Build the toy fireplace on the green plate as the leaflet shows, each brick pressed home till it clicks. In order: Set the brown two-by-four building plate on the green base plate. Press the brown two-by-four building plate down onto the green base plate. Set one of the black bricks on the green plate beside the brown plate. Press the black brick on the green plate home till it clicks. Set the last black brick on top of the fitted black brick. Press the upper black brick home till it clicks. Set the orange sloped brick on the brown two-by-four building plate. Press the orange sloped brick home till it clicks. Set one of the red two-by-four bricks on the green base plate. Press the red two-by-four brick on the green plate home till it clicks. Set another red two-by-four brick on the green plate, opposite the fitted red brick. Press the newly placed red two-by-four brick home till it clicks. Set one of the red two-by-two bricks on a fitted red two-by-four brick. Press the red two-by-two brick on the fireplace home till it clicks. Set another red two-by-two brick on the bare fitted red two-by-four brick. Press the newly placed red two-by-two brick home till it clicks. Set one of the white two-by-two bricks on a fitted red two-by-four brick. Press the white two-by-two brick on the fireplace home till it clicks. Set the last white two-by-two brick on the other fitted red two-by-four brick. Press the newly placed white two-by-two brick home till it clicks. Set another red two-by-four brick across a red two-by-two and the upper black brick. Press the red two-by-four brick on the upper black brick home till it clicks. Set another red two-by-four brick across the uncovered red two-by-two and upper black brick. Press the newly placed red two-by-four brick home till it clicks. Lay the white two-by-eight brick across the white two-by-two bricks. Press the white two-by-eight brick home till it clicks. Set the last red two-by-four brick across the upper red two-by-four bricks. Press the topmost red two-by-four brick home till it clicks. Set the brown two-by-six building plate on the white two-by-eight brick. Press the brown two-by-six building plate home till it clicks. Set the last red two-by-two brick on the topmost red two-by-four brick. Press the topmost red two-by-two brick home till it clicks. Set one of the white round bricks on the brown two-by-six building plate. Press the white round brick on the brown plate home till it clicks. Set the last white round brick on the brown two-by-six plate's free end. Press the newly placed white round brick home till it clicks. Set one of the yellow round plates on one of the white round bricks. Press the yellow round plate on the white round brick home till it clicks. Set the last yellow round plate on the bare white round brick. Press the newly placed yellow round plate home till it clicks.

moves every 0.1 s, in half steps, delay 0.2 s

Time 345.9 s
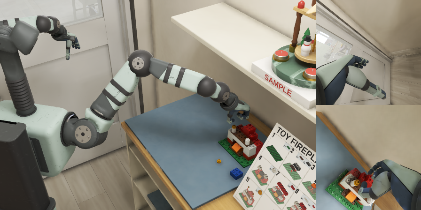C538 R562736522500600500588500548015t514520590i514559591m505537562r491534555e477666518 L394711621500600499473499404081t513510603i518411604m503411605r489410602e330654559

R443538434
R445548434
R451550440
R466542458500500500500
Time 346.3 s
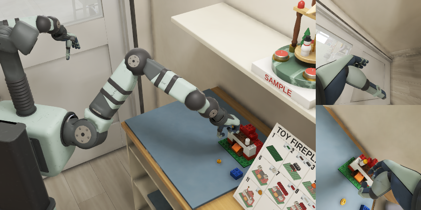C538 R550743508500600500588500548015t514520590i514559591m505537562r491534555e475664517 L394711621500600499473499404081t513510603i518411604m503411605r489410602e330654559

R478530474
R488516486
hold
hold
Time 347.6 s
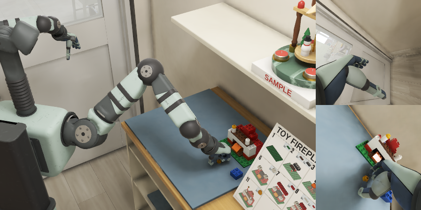C538 R543766500500600501587500549015t514520590i514559591m505537562r491534555e484672513 L394711621500600499473499404081t513510603i518411604m503411605r489410602e330654559

R498500500
hold
Rt500501500i500499500
Rt500505500i500495500
R498502500t500509500i501492500
Rt500504500i500498500
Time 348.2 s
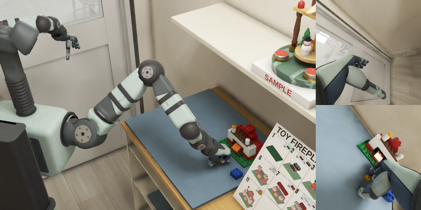C538 R543767500500600501587500549015t514520590i514558591m505537562r491534555e485672513 L394711621500600499473499404081t513510603i518411604m503411605r489410602e330654559

Rt500502499i500499499m500500499r500500499
Rt501502499i501498499m500500497r500500497
hold
R498500498i500498500m500500497
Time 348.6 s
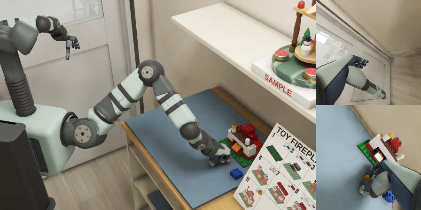C538 R543768500500600501587500549007t514525590i515554591m505537562r491534555e485673513 L394711621500600499473499404081t513510603i518411604m503411605r489410602e330654559

Rt501503500i500498500m500500497r500500498
R498502498r500500498
Ri500498500m500500497r500500498
Rr500501498
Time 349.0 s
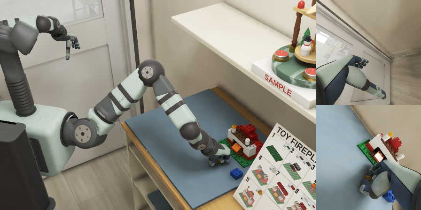C538 R543768500500600500587500549006t514526589i515552590m505537558r491534552e485673513 L394711621500600499473499404081t513510603i518411604m503411605r489410602e330654559

R498500498m500500498
R498492498t500503499i500498499
R498480500i500497499r500501499
R500460500i500498500
R502442500t500501500i500499500m500500501
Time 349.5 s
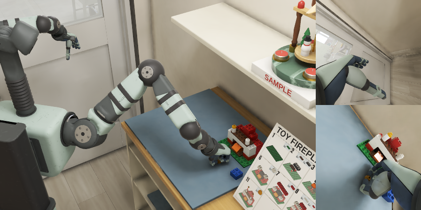C538 R543767500500600500587500549005t515527590i515552591m505537555r491535549e485672513 L394711621500600499473499404081t513510603i518411604m503411605r489410602e330654559

R512432502r500500501
R528428506i500498499m500500502e482484504
R544428508r500499502e492492498
R554432510
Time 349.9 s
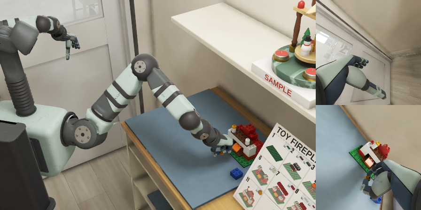C538 R546754501500600500587500549005t514527590i515552591m505537555r491535549e480668513 L394711621500600499473499404081t513510603i518411604m503411605r489410602e330654559

R558442511
R558454509
R554478510
R548498510
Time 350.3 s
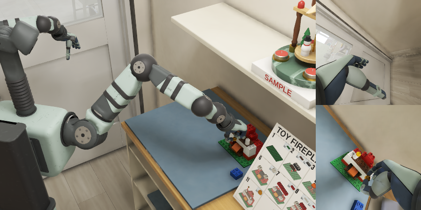C538 R558741503500600500588500548005t514527590i515552591m505537557r491535551e479666511 L394711621500600499473499404081t513510603i518411604m503411605r489410602e330654559

R536510506
R522514502
R508508502
hold
